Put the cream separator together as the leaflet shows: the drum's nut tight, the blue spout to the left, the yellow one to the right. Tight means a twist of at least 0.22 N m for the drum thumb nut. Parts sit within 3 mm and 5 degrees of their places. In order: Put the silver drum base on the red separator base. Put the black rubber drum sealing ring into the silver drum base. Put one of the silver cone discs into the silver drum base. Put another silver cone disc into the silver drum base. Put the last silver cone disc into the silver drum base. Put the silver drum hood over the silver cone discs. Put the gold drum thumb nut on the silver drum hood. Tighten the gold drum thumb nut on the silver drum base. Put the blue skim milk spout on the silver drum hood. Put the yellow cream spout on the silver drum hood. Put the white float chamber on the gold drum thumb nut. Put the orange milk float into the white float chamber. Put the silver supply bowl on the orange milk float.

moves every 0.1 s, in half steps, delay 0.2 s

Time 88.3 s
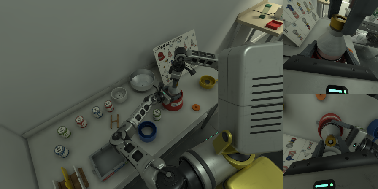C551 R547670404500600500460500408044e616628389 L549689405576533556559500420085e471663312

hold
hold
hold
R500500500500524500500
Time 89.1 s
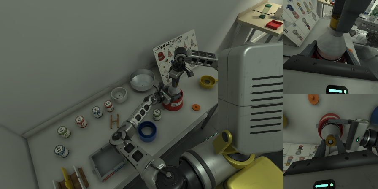C551 R547671404500600500431500428032e616627389 L549689405576533556559500420085e471664312

R498500500500606502500
R498500500502608502500
R498500500502608502500
R498500500500608502500
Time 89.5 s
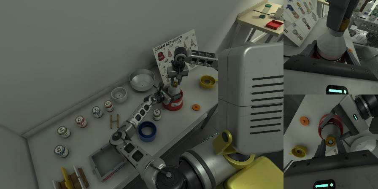C551 R547671404500600500400500501032e616627389 L549689405576533556559500420085e471664312

R498500500500608502500
R498500500502606502500
R498500500502606502500
R498500500500608502500
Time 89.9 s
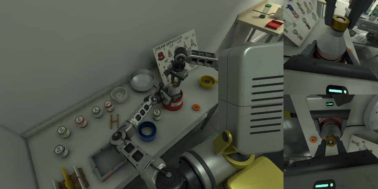C551 R547671403501600500433500574032e616627389 L549689405576533556559500420085e471664312

R498500502500608502500
R498500502502608502500e504488498
R498500500502608502500
R498500502502608502500
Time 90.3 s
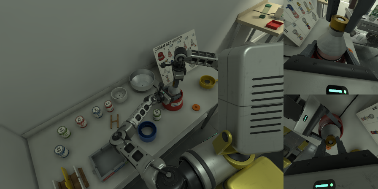C551 R547671403501600500508500600032e616626389 L549689405576533556559499420085e471664312

R498500502500608500500
R498500502500608500500
R500500502502606502500
R500500502502606502500
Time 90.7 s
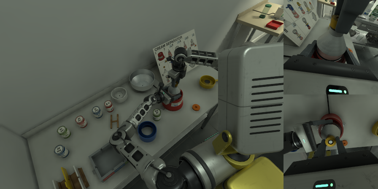C551 R547671403501600500579500561032e616625389 L549689405576533556559499420085e471664312

R500500502500608500500
R498500502500608500500
R500500502502608500500
R500500502500608500500
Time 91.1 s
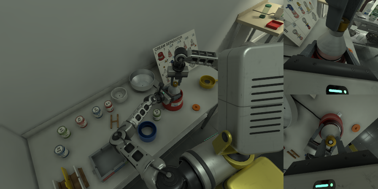C551 R547671403500600500599500484032e617624389 L549689405576533556559499420085e471664312

R500500502500608500500
R500500500500608500500
R500500500500608500500
R500498500500582500500
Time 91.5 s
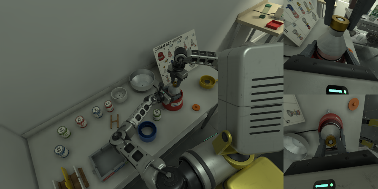C551 R547671403500600500556500417032e617623389 L549689405576533556559499420085e471664312

R500498500500538500500
R500498500500510500500
hold
hold
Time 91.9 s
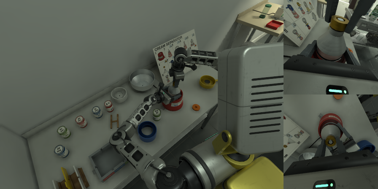C551 R547671403500600500511500401032e617623389 L549689405576533556559500420085e471664312

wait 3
R500496500
hold
hold
R500496500500500500514
R500496500500500500512
hold
hold
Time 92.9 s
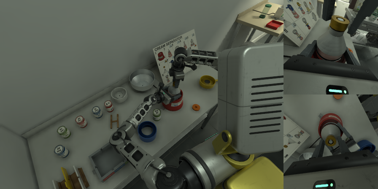C551 R547670404500600500511500401045e617623389 L549689405576533556559500420085e471664312

R500502500500476500500
R500502500500432500500
R500502500500402500500e502500500
R500500498500394500500
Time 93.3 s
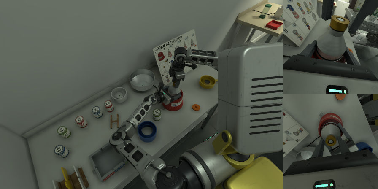C551 R546670404500600500525500403044e617623389 L549689405576533556559500420085e471664312

R500498498500392500500
R500500500500392500500
R500500502500394500500
R500500500502394500500
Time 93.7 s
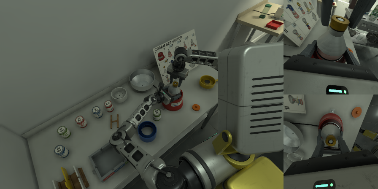C551 R547670403500600500588500452044e617623389 L549689405576533556559500420085e471664312

R500500500502392500500
R500500500500392498500
R500500500500394498500
R500500500500394500500
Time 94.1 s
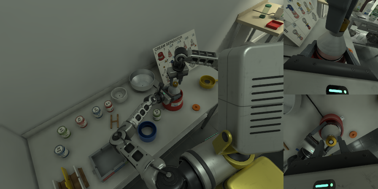C551 R547670404500600501595500531044e617625389 L549689405576533556559500420085e471664312

R500500500500392500500
R500500500500392500500
R500500500500392500500
R500500500500392500500
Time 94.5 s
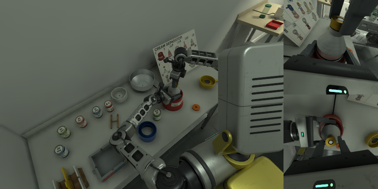C551 R547671404500600500542499591044e616626389 L549689405576533556559500420085e471664312

R500500500500394500500e500498500
R500500500500394500500
R500500500500392500500
R500500500500392498500
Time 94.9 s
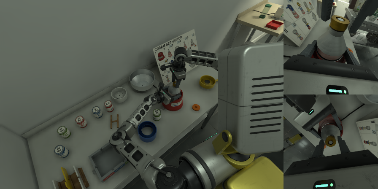C551 R546670404500600500462500592044e616626389 L549689405576533556559500420085e471664312

R500500500500394498500
R500500498500394500500
R500500500500392500500
R500500500500392500500
